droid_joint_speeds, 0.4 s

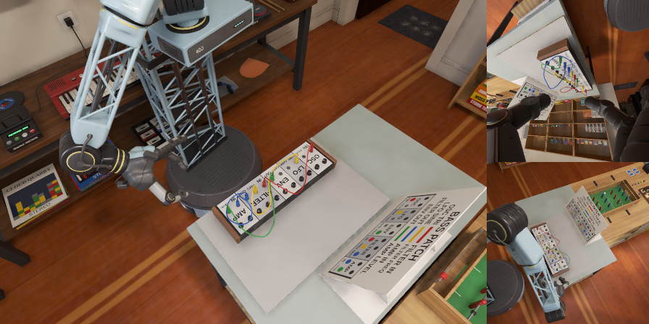R joints 33 51 -39 104 -115 -83 -69, 481 -424 1066, 39 57 -72, -79 61 4, 60, tips 0 -42 167, 30 124 156, 0 41 169, -30 124 157. Torso joints 658. Base. Camera 941 -617 1787, -42 39 -82, 74 67 -6

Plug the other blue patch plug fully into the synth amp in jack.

[0.01, -0.01, -0.01, 0.00, -0.01, -0.01, 0.00, 0.61, 0.000, 0.000, 0.000, 0.000, 0.000, 0.000, 0.000, 0.000, 0.000, 0.000, 0.000, 0.000, 0.000, 0.000, 0.000, 0.000]
